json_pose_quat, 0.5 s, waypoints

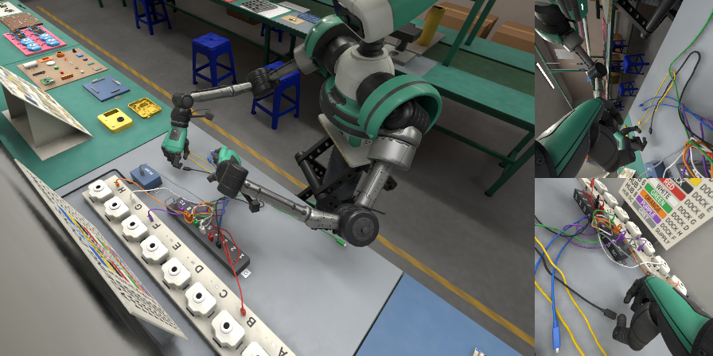R 605 -95 37, -1 0 -100, 51 86 0, 11, tips 18 28 106, 18 65 108, 7 44 74, -10 40 66, -21 39 60. L 508 88 163, 52 -53 -67, 70 71 -2, 13, tips 18 -27 107, 17 -67 108, 6 -43 74, -10 -40 66, -22 -39 59. Base. Camera 561 689 796, -23 -63 -74, -96 28 6
{"right": {"position": [0.605, -0.095, 0.037], "rotation": [0.002, -0.263, -0.965, 0.002], "gripper": 0.011, "thumb": [0.018, 0.028, 0.106], "index": [0.018, 0.065, 0.108], "middle": [0.007, 0.044, 0.074], "ring": [-0.010, 0.040, 0.066], "little": [-0.021, 0.039, 0.060]}, "left": {"position": [0.508, 0.088, 0.163], "rotation": [0.373, 0.341, 0.847, -0.162], "gripper": 0.013, "thumb": [0.018, -0.027, 0.107], "index": [0.017, -0.067, 0.108], "middle": [0.006, -0.043, 0.074], "ring": [-0.010, -0.040, 0.066], "little": [-0.022, -0.039, 0.059]}, "base": [0.000, 0.000, 0.000]}

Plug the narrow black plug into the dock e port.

{"right": {"position": [0.607, -0.099, -0.008], "rotation": [0.003, -0.229, -0.973, -0.002], "middle": [0.006, 0.044, 0.074]}, "left": {"position": [0.507, 0.088, 0.163], "rotation": [0.375, 0.344, 0.845, -0.163], "ring": [-0.010, -0.041, 0.066], "little": [-0.021, -0.040, 0.058]}, "base": [0.000, 0.000, -0.001]}
